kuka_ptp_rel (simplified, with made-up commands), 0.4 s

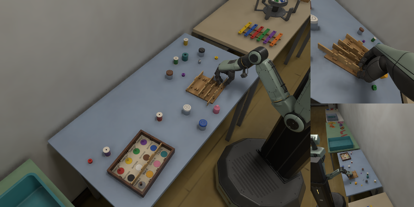R joints 80 -9 137 10 -91 -14, 202 -361 49, 0 0 -100, 46 -89 0, 12, tips 19 41 148, 31 72 150, 8 72 150, -13 48 79. Torso joints 615. Base. Camera 916 355 1025, -25 -59 -77, -90 43 -4

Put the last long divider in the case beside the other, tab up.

PTP_REL {A1 -0.04, A2 -0.26, A3 -0.71, A4 0.02, A5 0.70, A6 -0.27}
GRIP(12.0)
